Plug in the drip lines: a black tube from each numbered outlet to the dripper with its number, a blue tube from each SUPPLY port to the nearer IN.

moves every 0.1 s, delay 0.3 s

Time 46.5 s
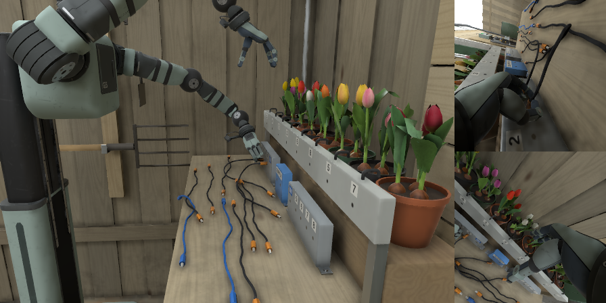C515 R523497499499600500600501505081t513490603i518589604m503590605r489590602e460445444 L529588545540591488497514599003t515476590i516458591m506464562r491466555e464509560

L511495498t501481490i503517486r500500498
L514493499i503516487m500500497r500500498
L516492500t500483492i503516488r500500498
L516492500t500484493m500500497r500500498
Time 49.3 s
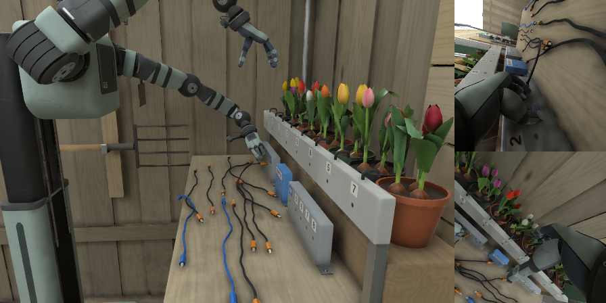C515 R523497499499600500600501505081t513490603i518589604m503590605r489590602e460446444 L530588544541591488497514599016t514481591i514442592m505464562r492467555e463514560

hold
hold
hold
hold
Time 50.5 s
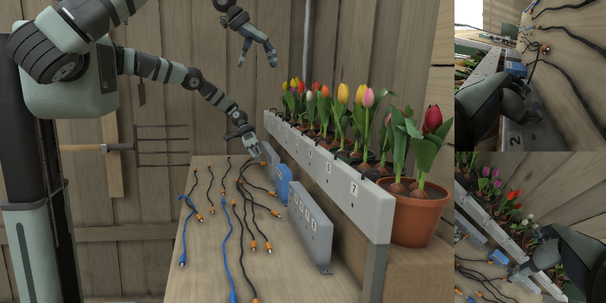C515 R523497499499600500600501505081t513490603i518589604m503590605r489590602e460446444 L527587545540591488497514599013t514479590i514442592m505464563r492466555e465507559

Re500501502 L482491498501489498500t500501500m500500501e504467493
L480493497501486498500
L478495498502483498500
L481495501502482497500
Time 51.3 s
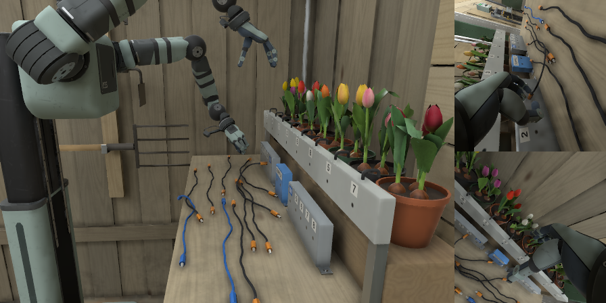C515 R523497499499600500600501505081t513490603i518589604m503590605r489590602e460445445 L513580546546588505468512594012t514478590i515443591m505464563r492466555e469481553

L498501519503482498500
L501502520503482498500
L502502521503482498500
L504503523503482498500
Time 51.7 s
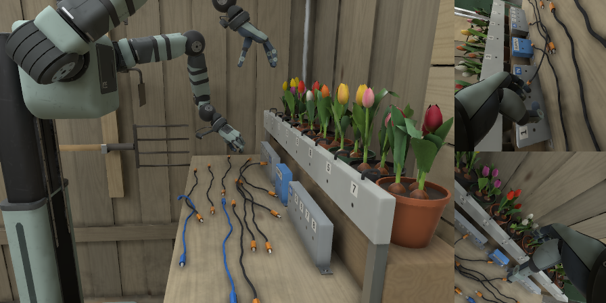C515 R523497499499600500600501505081t513490603i518589604m503590605r489590602e460445445 L510580552546587520444510582013t514479590i515442591m505464563r492466555e468476553

L505504524503482499500
L505504524503482499500
L506503522504482499500
L507504520504482499500
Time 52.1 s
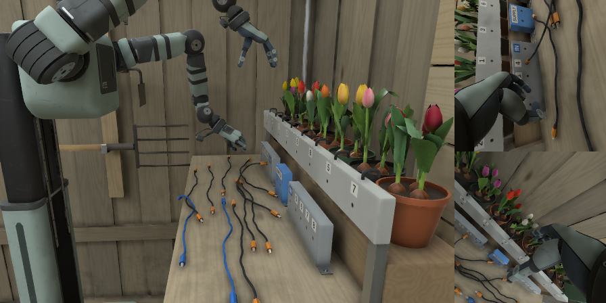C515 R523497499499600500600501505081t513490603i518589604m503590605r489590602e460445445 L512581562540584536425509565013t514479590i515442591m505464563r492466555e468476554

L509505519504483499500
L513509522503488500500
L518513524501494500500
L518513521501497500500
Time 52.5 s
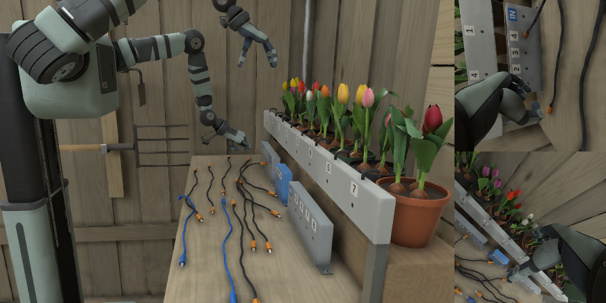C515 R523497499499600500600501505081t513490603i518589604m503590605r489590602e460445445 L515583572530582549410507544013t514479590i515442591m505464563r492466555e468475554

L514510514
L508504506
L502500501
L500499499
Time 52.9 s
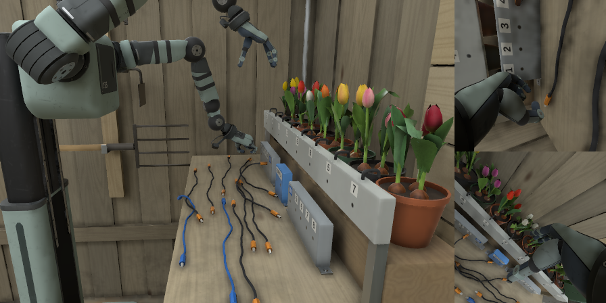C515 R523497499499600500600501505081t513490603i518589604m503590605r489590602e460445445 L522589582525581553407506535013t514479590i515442591m505464563r492466555e468482556

hold
hold
hold
hold
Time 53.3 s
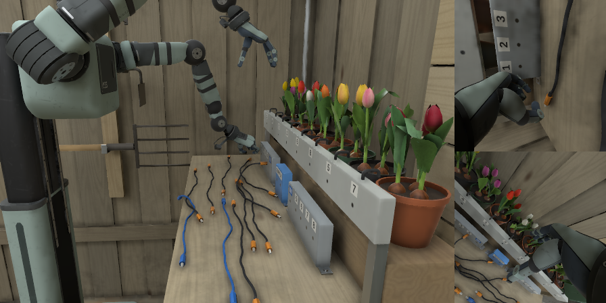C515 R523497499499600500600501505081t513490603i518589604m503590605r489590602e460445444 L524590583525581554407506535013t514479590i515442591m505464563r492466555e468484556

hold
L499499500
L500499500
hold
hold
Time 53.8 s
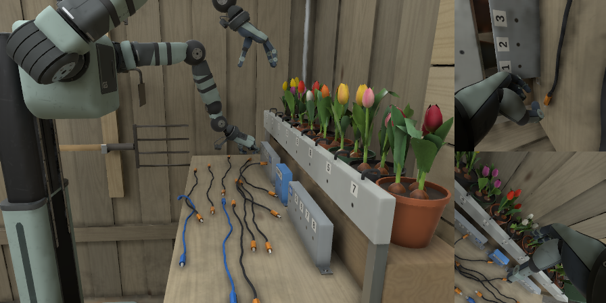C515 R523497499499600500600501505081t513490603i518589604m503590605r489590602e460445445 L524590583525581554407506535013t514479590i515442591m505464563r492466555e468484556

hold
L499504501500502502500t500499500i500501500
L499510503501504504500t500495499i500504499m500500498r500500499
L499513503501504504500t500499500i500501500m500500499r500500499
L500513501501503503500r500500501
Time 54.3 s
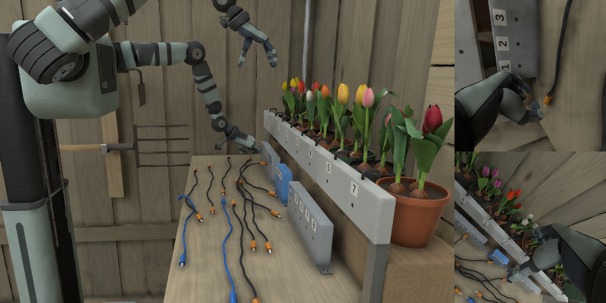C515 R523497499499600500600501505081t513490603i518589604m503590605r489590602e460445445 L524590584525581553407506536013t514479590i515442591m505464563r492466555e468485556

L500511500t500502501m500500501r500500501
L499509499t500500501i500501501
L498506499t500496500i500504500
L499503499t500495500i500505500
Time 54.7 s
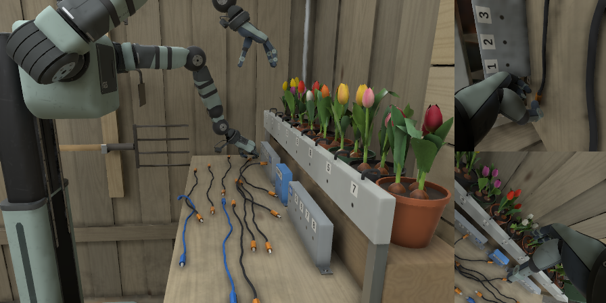C515 R523497499499600500600501505081t513490603i518589604m503590605r489590602e460445445 L524596585523581553409500540011t514477590i515444591m505464562r492466555e468490556

Li500505500
L499500499i500505500
Li500505500
Li500505500
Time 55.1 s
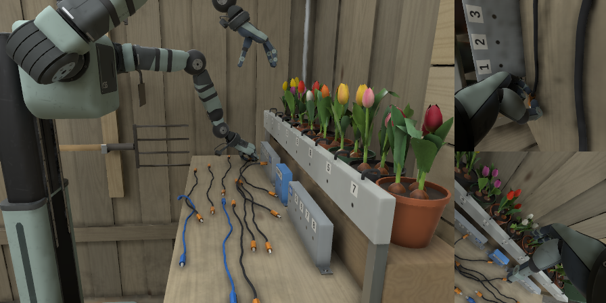C515 R523497499499600500600501505081t513490603i518589604m503590605r489590602e460445444 L524599585524581553409500540006t514474590i515447591m505464562r492466556e468493556

Lt500500499i500502499
Lt501495497i501505497m500500498r500500498
Lt502491495i502509494m500500497
Lt502491496r500500497
Lt501490496i502511495m500500497
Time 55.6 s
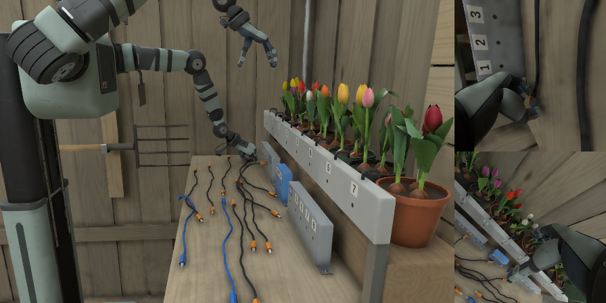C515 R523497499499600500600501505081t513490603i518589604m503590605r489590602e460445445 L524599585524581553409500540004t514474590i515451592m505464562r492466556e468493556

Li502510495r500500498
Lm500500497r500500498
Lr500500498
hold
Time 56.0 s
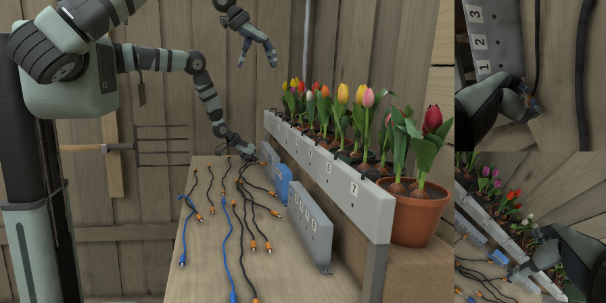C515 R523497499499600500600501505081t513490603i518589604m503590605r489590602e460445445 L524599585524581553409500540002t515472589i515451591m505464558r492466553e468493556

L498497499t502484491i503516489m500500498r500500498
L498493499500501500500t504476484i505523482
L496487499499504500500t503477485i505522483m500499498r500499498
L492484499499508501500t502480488i504519486m500499498r500499498
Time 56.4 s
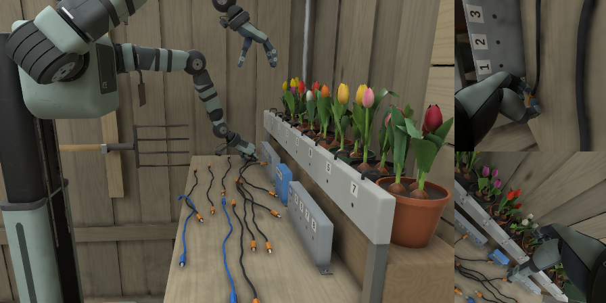C515 R523497499499600500600501505081t513490603i518589604m503590605r489590602e460445445 L524599585524581553408500540002t515472590i516451591m505464556r492466550e468493556

L488483499500512502500t501484491i503516489m500500498r500499498
L485482498500516503500t501488493i503513492m500499498r500499498
L485481495499518503500t501488494
L487480492499518503500t502486493i503514491m500499500r500499500
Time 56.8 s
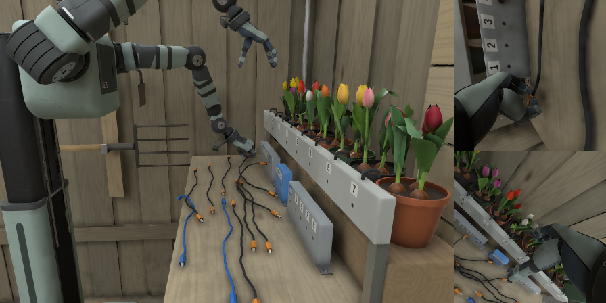C515 R523497499499600500600501505081t513490603i518589604m503590605r489590602e460445445 L522594585527582550412500548002t515472590i516452592m505463553r492465548e468489557

L489479489500518503500t502484491i504516489
L490479484500518503500
L492479480500518503500t501486493i503514491
L494480478500519503500t501488494i503513492
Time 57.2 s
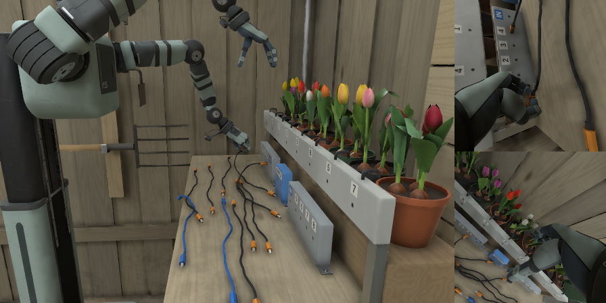C515 R523497499499600500600501505081t513490603i518589604m503590605r489590602e460445444 L517586582535584541427497569003t515472590i515452592m505462552r492464547e467484558

L497481478501519503500
L499483481501518503500
L503487485501518503500
L507492489501518503500
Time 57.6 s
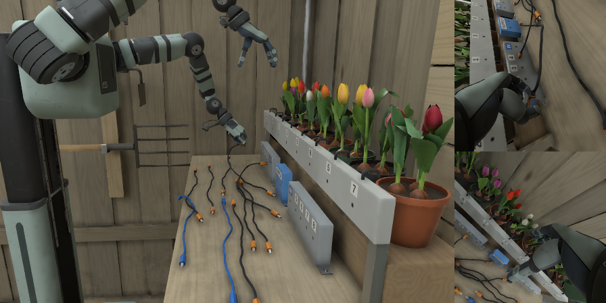C515 R523497499499600500600501505081t513490603i518589604m503590605r489590602e460445444 L514578574542586531449494586003t515472590i515452592m505462552r492464547e467478556

L512497494501518503500
L516501498501517502500
L516502500501514502500
L512502500501510501500t501486493i503514491
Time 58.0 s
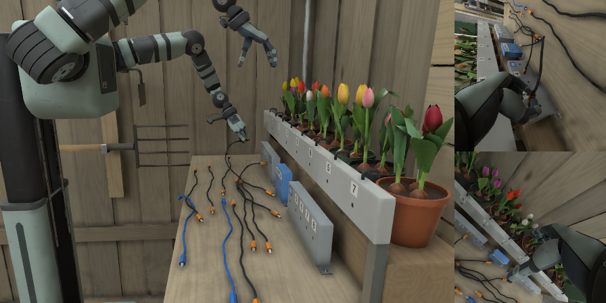C515 R523497499499600500600501505081t513490603i518589604m503590605r489590602e460445445 L517573568545587520474491596003t515472590i515452592m505462552r492464547e468476554

L507500500501506500500t501488494i503513492
L503499498501503500500
hold
hold
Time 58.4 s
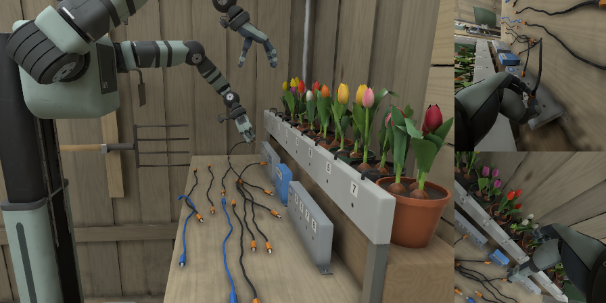C515 R523497499499600500600501505081t513490603i518589604m503590605r489590602e460445445 L523575568546588513493489599003t515472590i515452592m505462552r492464547e467484558

hold
hold
L499509499500500499500
L500519499
L501525499500501498500
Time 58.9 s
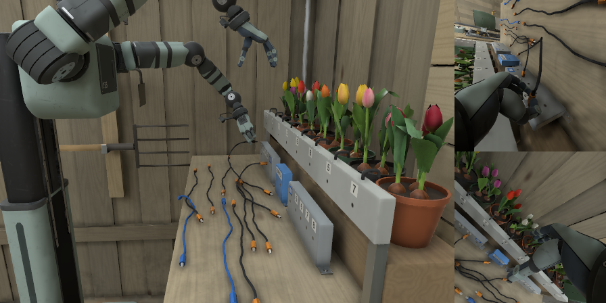C515 R523497499499600500600501505081t513490603i518589604m503590605r489590602e460445444 L524575568546588513495488599003t515472590i515452592m505462552r492464547e467486559

L502525498
L503519498
L505511498500500499500
L506504498
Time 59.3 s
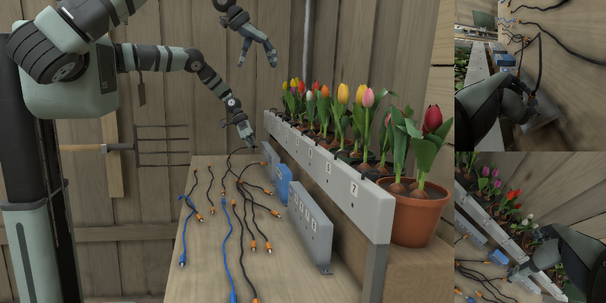C515 R523497499499600500600501505081t513490603i518589604m503590605r489590602e460445444 L525582568547587512495489599003t515472590i515452592m505462552r492464547e466493560

L506500498
L506498499
L505497499
L506497498t501486494i503514491
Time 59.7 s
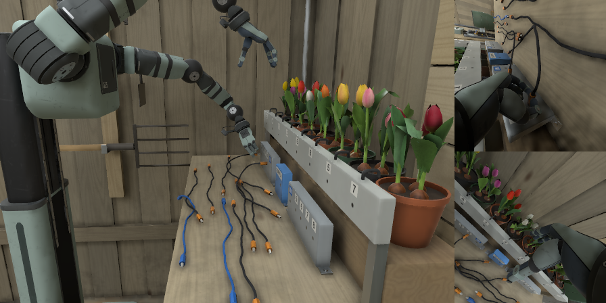C515 R523497499499600500600501505081t513490603i518589604m503590605r489590602e460445444 L527588568548587512495489599003t515472590i515452592m505462552r492464547e464501562

L507496498t502484492i504516489
L506496499t501482490i504518486
Lt501480488i505520484
Lt502478486i506522481
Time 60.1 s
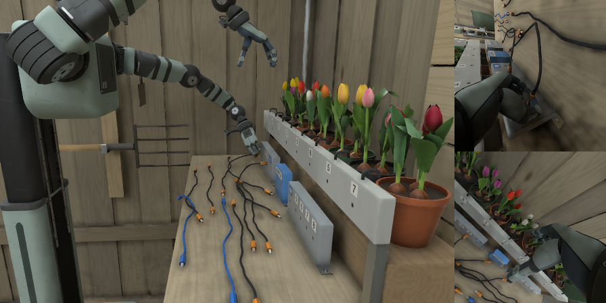C515 R522497499499600500600501505081t513490603i518589604m503590605r489590602e460445444 L530588568548587512495489599002t516472590i515452592m505462552r492464547e462506564

Lt502476484i506523479
hold
L501497499
L499498499t501481489i504519485
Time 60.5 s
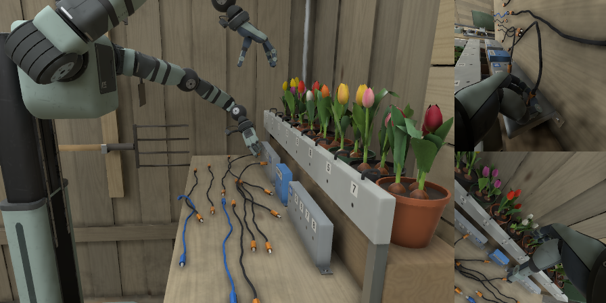C515 R522497499499600500600501505081t513490603i518589604m503590605r489590602e460445445 L530588569548587512496489599002t516471590i516452592m505462552r492464547e461509565

Lt500493497i501508496
L498498498t500501500i500501500
Li500499500
Lt500501500
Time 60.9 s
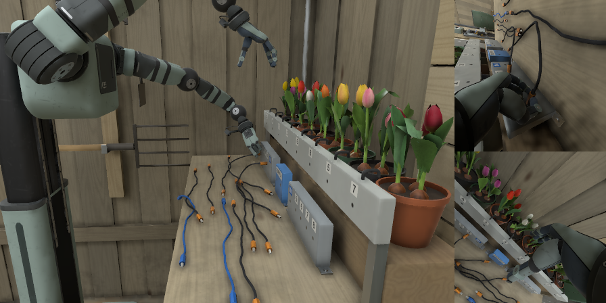C515 R523497499499600500600501505081t513490603i518589604m503590605r489590602e460445445 L530588569548587512496489599001t516471589i516452592m505462552r492464547e461509565

L495499497t500501500i500499500
L490498497t500503500i500498500
L488497497t500505500i500494499m500501503r500501502
L489496497t499505500i499495499m500502506r500501504
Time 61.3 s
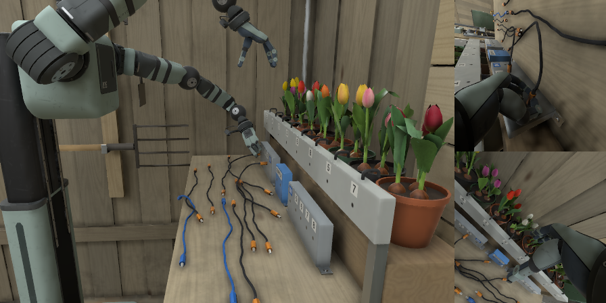C515 R523497499499600500600501505081t513490603i518589604m503590605r489590602e460445445 L530588569548587512495489599004t516473590i515450592m505462552r492464547e462507564

L492497498t499502501m500502506r500501504
Lt499499501m500500505r500501505
Lm500499504r500501504
L498499498r500501504
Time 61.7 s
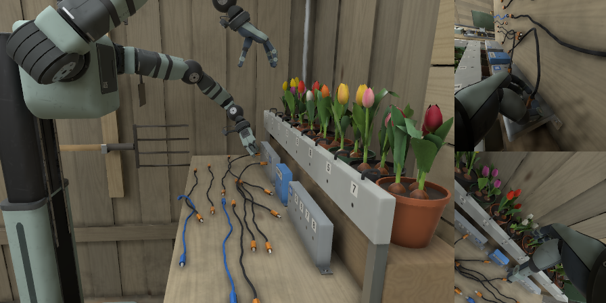C515 R523497499499600500600501505081t513490603i518589604m503590605r489590602e460445444 L527588568548587512495489599011t516477590i515445591m505463555r492465549e464501562

Lm500500502
hold
hold
hold
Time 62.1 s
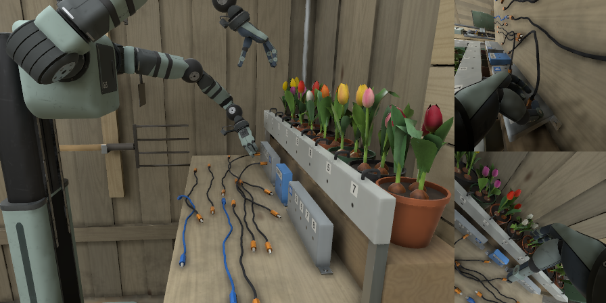C515 R523497499499600500600501505081t513490603i518589604m503590605r489590602e460445444 L526588568548587512495489599011t515477591i514444591m505463561r492466554e465500562

hold
L498498498
hold
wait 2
L498499498t500497500i500503501
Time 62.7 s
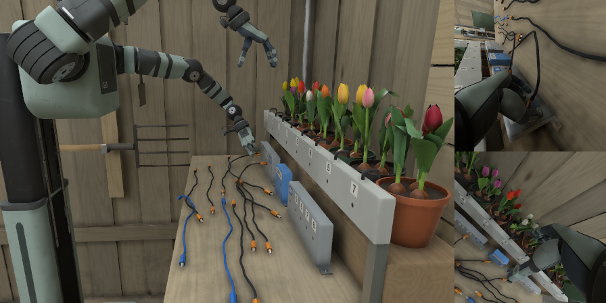C515 R523497499499600500600501505081t513490603i518589604m503590605r489590602e460445444 L526588568548587512495489599010t515477591i514444591m505464562r492466556e465500562

L498500498t500496500i501504501
Lt500496500i501505500
Li501506500
Li500505500
Lt500499500i500505500
L499499499t500498500i501506500
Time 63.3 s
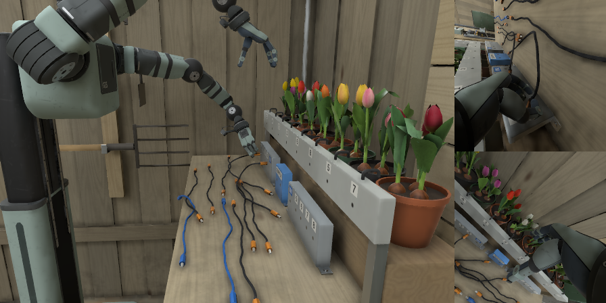C515 R523497499499600500600501505081t513490603i518589604m503590605r489590602e460445444 L526588568548587512495489599005t515473591i515448592m505464562r492466556e465500562

L500498499t500497500i501505499
L501498498t500498500i500501500
L503497498t500493496i501507495m500500499r500500499
L505496498t501486491i503514490m500500497r500500497
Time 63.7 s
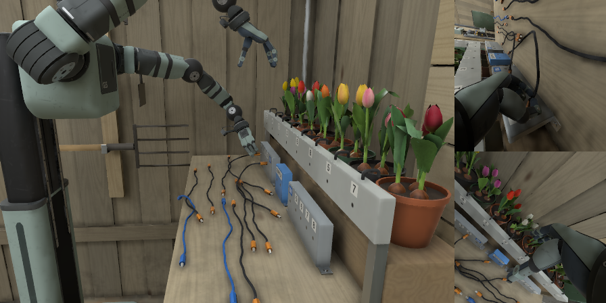C515 R523497499499600500600501505081t513490603i518589604m503590605r489590602e460445444 L526588568548587512495489599000t515471591i516454592m505464562r492466556e465501562

L506496499t502481488i504518486
L508496499i504518487m500500497r500500498
L511496499m500500497r500500498
L513495499r500500498
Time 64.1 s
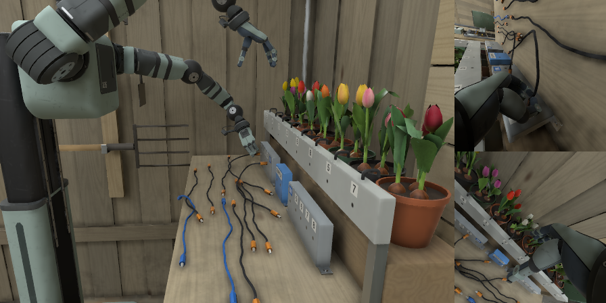C515 R522497499499600500600501505081t513490603i518589604m503590605r489590602e460445444 L527588568548587512495489599000t516470590i516455591m505464561r492466554e464502562

L514494498m500500497r500500498
L516493498
L515494498t501483490m500500498r500500498
hold
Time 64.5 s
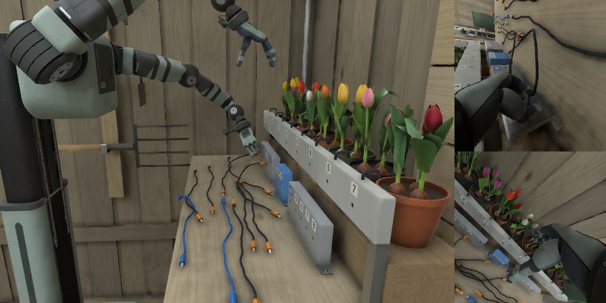C515 R522496499499600500600501505081t513490603i518589604m503590605r489590602e460446445 L528588568547588512496489599000t516469589i516455591m505463557r492466551e462506564

L514493499i503517489m500499498r500499498
hold
hold
L512494497r500499499
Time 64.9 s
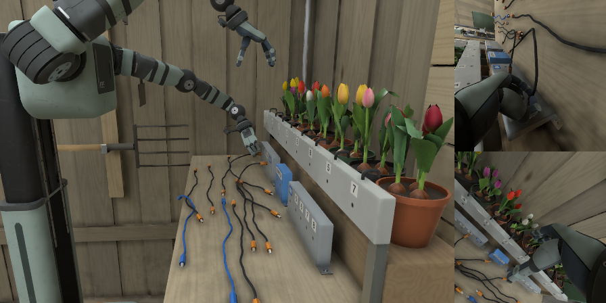C515 R521496499499600500600501505081t513490603i518589604m503590605r489590602e460446445 L529588568546588511496489599000t516469589i516455590m505463555r492466549e460511565

L510495498t500489495i502511494m500500502r500500501
L507496498t499500500i500498499m500501506r500501505
L505496498t498508502i498489501m500500507
L502497497t498510503i498488502m500500506r500501505
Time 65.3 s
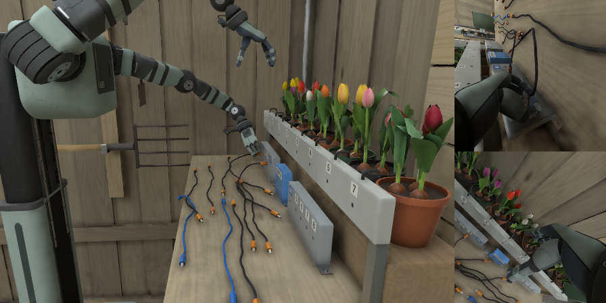C515 R521496499499600500600501505081t513490603i518589604m503590605r489590602e460446445 L529588568547588512496489599000t516469589i517455590m505462553r492465548e460510565

L499496496t498510502i498487503m500500504r500500504
L494495495t499504500i497490503m500500502
L488493497t500500499i499498501
L485488497t500499500i500502500
